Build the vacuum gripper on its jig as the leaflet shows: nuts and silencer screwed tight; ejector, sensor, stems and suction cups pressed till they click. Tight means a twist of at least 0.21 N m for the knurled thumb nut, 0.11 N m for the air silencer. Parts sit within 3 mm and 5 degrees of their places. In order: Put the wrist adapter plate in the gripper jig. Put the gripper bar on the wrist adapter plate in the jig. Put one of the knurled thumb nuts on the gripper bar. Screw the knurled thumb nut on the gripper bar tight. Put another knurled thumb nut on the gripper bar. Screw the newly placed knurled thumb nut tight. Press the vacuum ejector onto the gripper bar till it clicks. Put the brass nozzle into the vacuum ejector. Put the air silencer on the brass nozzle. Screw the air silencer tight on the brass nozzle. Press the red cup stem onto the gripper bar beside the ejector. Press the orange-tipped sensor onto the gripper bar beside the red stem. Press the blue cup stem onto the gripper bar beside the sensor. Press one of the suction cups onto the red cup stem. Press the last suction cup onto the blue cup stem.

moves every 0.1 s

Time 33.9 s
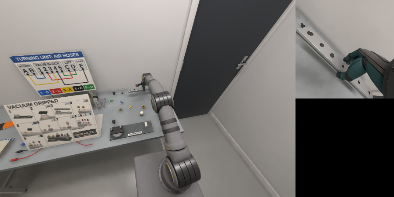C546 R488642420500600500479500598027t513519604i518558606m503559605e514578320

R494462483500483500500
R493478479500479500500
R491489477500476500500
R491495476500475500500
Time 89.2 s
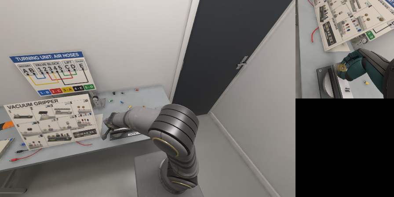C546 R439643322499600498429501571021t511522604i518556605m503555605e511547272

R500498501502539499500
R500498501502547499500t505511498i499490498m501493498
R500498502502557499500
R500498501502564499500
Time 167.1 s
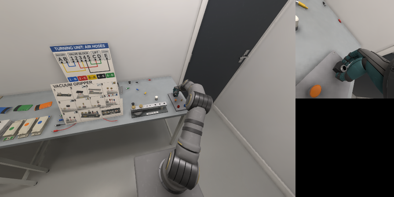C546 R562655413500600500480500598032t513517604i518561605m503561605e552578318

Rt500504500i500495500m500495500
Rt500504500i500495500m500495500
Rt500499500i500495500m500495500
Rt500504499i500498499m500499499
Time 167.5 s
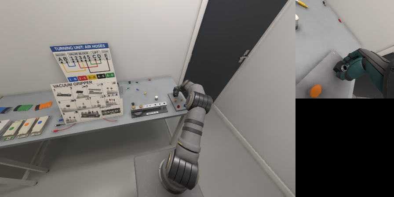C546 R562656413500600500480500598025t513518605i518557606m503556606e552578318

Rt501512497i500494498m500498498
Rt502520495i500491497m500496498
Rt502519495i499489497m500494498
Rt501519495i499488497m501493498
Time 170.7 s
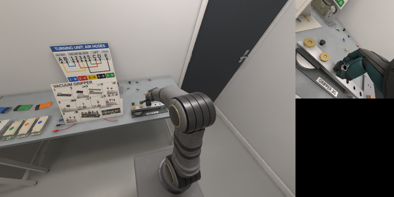C546 R499639372500600500481500598023t514521605i518556605m504556605e524547284

hold
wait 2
R501501500499499500500
R501503500499498500500
R501504500
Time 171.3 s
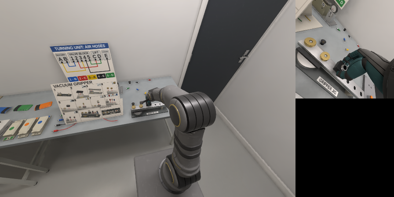C546 R499639372500600499479501598023t514521605i518556605m504556605e524547285

hold
R501503500
R501503501
hold
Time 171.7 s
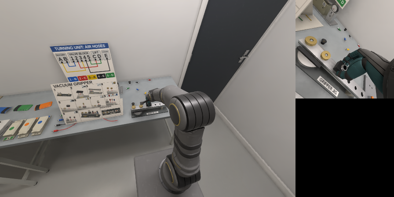C546 R499640372500600499479501598023t514521605i518556605m504556605e524548285

R500502501
R500502500
R500502500
hold
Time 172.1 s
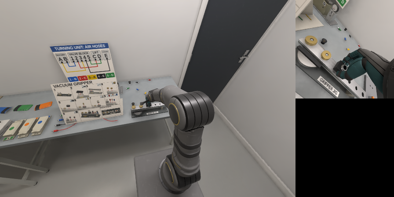C546 R499641372500600499479501598023t514521605i518556605m504556605e524548286

hold
Rt501519494
hold
hold
R501502500
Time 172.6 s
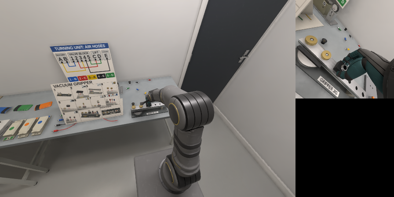C546 R499641372500600499479501598023t513521604i518556605m504556605e524548286

R501504500
R501505500
R500505500
R500505500
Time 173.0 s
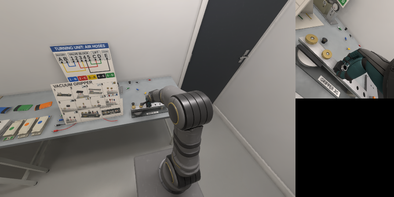C546 R499643372500600499479501598023t513521604i518556605m504556605e524548287

R500505500
R501505501
hold
hold
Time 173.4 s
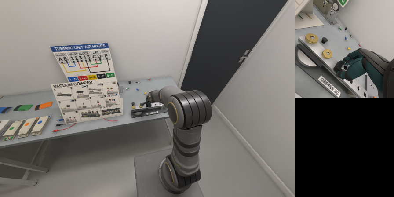C546 R499643372500600499479500598023t513521604i518556605m504556605e523548288

hold
R500500500
R500497500
R500496500
hold
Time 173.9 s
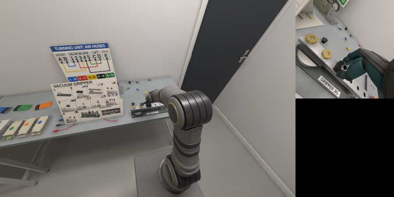C546 R499643372500600499479501598023t513521604i518556605m504556605e524548287

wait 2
R501499500t501510498i499494499m500497499
Rt500501500i500499500m500499500
Rt500499500i500501500m500501500
R500500500t500499500i500501500m500502500
Rt500498500i500502500m500502500
Rt500498500i500502500m500503500
Rt500495500i500506500m500506500
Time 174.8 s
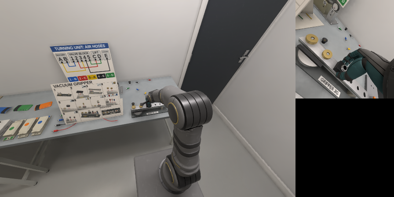C546 R499643372500600499479501598030t513517605i518560606m504560606e524548287

hold
Rt500497500
hold
hold
R501487501
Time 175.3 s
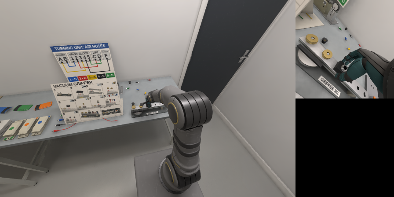C546 R499643372500600499479501598038t513514605i518564606m504565606e523548287

R503475502t500504500i500496500m500497500
R511465506500502500500t500506500i500494500m500494500
R522464512500504500500t500506500i500494500
R538474520500507500500t500501500i500499500m500499500
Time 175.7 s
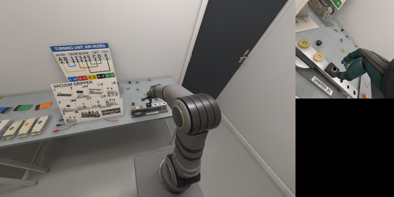C546 R503632374500600499481501598027t513519605i518558606m504559606e526547283

R550485527500508500500t500506499i499496499m500498499
R558495531500510500500t500502500i500499500m500498500
R561499532500510500500t500504499i500496499m500498499
R563500531500511500500t500509498i500493499m500496499
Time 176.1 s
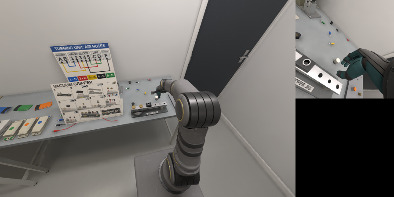C546 R520630383500600499492501600021t513523604i518555605m504558605e528548287

R564500528500511500500t499499500i500501500m499499500
R566500523501511499500
R567500518501511499500m500501501
R568500514501511499500
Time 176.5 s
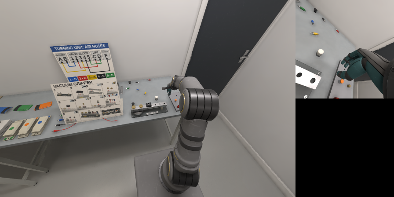C546 R542630391500600499504501600023t512522604i518557605m503557605e533551293

R569500512500511500500
R569500511500511500500
R567503510500510500500
R558514509501509500500
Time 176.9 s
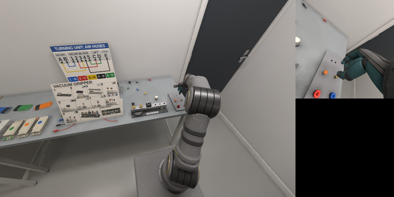C546 R564630394500600499516501599023t512521604i518557605m504557606e539554299

R546526507501507500500
R528536504
R514540502500503499500
R504537500
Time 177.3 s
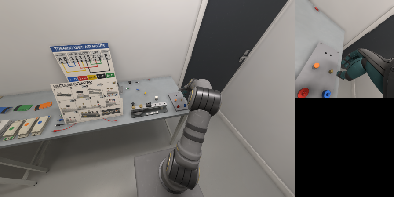C546 R573642396500600499521501598023t512521604i518557605m504557606e544559304

R500531500
R500520500
hold
hold
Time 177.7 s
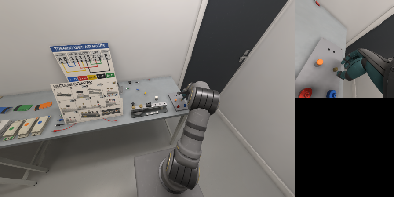C546 R573648396500600499521500598023t512521604i518557605m504557606e546562307

hold
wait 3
R499508503
R499516505501500501500
R499522505
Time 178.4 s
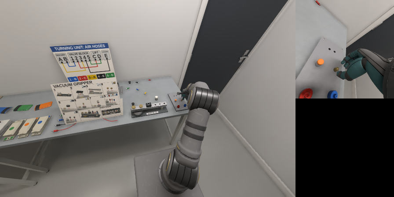C546 R573650396500600500521500598023t512521604i518557605m504557606e546563308

R500521503t500503500i500498500m500497500
R500515501t500505500i500496500m500494500
R500509501i500496500
Rt500504500i500496500m500494499
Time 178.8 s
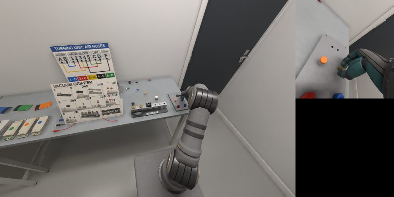C546 R573656397500600500521500598015t512525604i518554605m504552606e548565310

Rt500503500i500496500m500494499
R500500500t500503500i500495500m500495500
Rt500504500i500495500m500496500
Rt500499500i500495500m500499500
